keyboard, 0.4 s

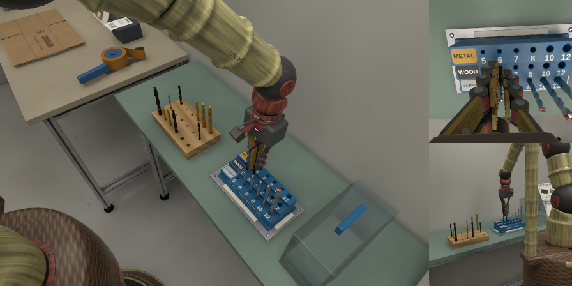R 110 596 423, 0 100 0, 60 0 -80, 4. Camera 1576, -1 77 64, 100 1 0

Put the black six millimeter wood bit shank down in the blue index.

> z15
